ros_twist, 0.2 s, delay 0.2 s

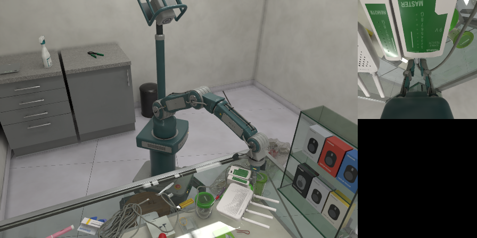R 597 -348 23, 7 0 -100, 7 100 0, 11. Base. Camera 587 -1352 937, -28 80 -53, 94 33 0

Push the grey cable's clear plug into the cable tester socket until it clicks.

twist: {linear: {x: 0.000, y: 0.000, z: -0.006}, angular: {x: -0.04, y: 0.09, z: -0.09}}
gripper: {position: 0.000}
cmd_vel: {linear: {x: 0.000, y: 0.000}, angular: {z: 0.00}}
